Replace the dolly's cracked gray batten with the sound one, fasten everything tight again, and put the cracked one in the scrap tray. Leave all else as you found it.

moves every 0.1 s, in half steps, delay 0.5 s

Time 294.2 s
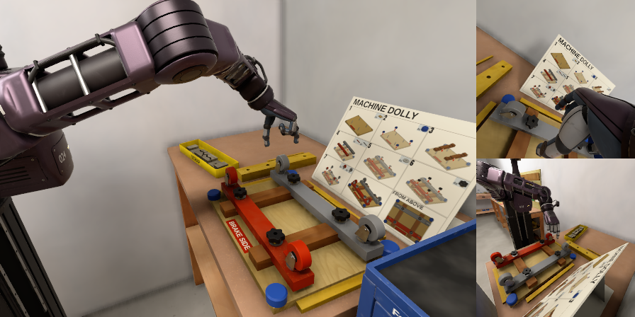C524 R519560411500600501599500512042t512502604i513577606m506536562r491534553l482532548e476499344

hold
hold
hold
hold
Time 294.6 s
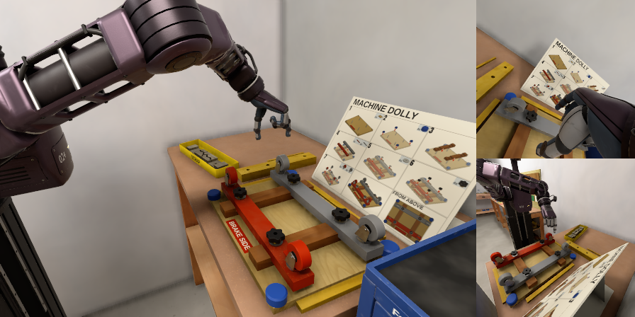C524 R515556409500600500599500512042t513502604i513577606m506536562r491534555l482533550e475496341

hold
hold
hold
hold
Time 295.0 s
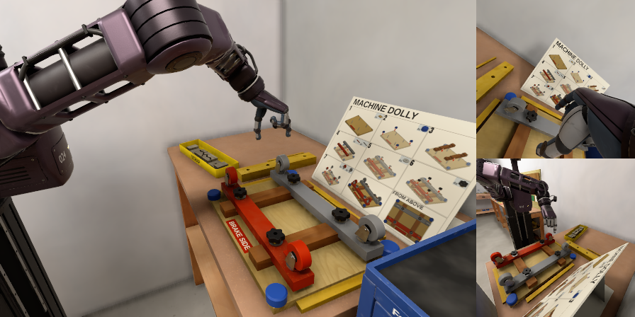C524 R515556409500600500599500512042t513502604i513577606m506536562r491534555l482533550e475496341

hold
hold
hold
hold
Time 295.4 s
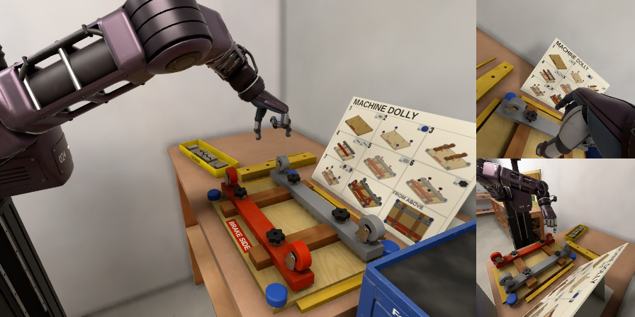C524 R515556409500600500599500512042t513502604i513577606m506536562r491534555l482533550e475496341

done
